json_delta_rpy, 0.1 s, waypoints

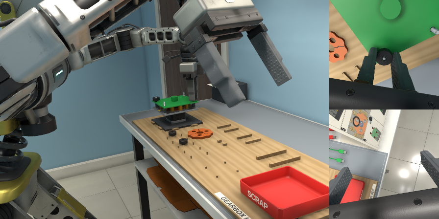R 470 -514 289, 37 -41 -83, -74 -67 0, 110. L 499 206 105, 0 0 -100, 44 90 0, 23. Base. Camera 328 -906 378, 6 96 -27, 99 -8 -8

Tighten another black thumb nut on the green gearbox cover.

{"right": {"rotation": {"roll": 0.1, "pitch": 0.1, "yaw": 0.1}}, "left": {"position": {"x": -0.1, "y": 0.4, "z": -0.8}, "rotation": {"roll": -0.1, "pitch": 0.0, "yaw": 0.2}, "grip": 0.12}, "base": {"forward": -0.4, "left": 0.0, "turn_left": 0.0}}
